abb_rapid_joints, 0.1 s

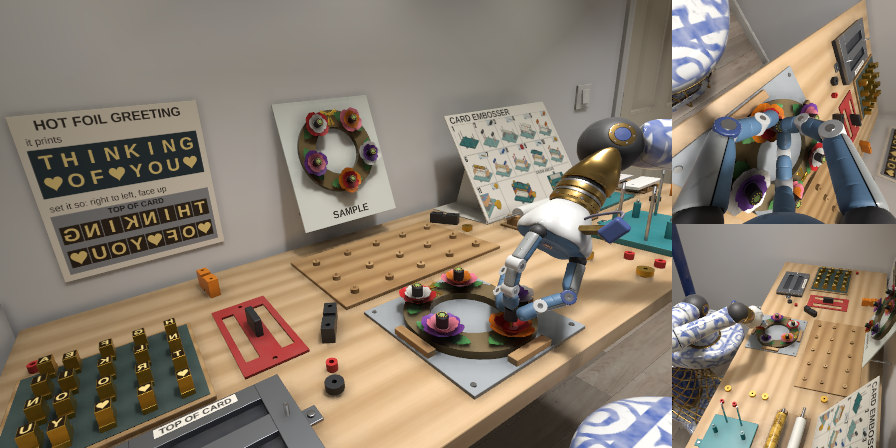R joints 94 78 108 139 -36 60 8, 322 64 68, 2 71 -71, 85 36 39, 8, tips 0 -16 146, 3 2 140, -14 8 146. Torso joints 426. Base. Camera 54 457 344, 83 -45 -32, -50 -86 -9
MoveAbsJ [93.6,77.9,108.2,138.6,-35.9,59.8,7.8], vmax, fine, tool0;
g_MoveTo 7.9;
Set_thumb [0.0,-16.0,145.9];
Set_index [3.4,2.1,140.2];
Set_middle [-13.9,7.8,146.2];
Set_torso [425.8];
Set_base [0.0,0.0,0.0];

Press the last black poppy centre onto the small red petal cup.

MoveAbsJ [93.6,78.0,107.4,138.9,-36.5,59.3,7.5], vmax, fine, tool0;
g_MoveTo 0.0;
Set_thumb [0.0,-2.5,139.4];
Set_index [-2.1,-0.9,136.7];
Set_middle [0.1,-7.7,135.7];
Set_base [0.1,-0.1,0.0];
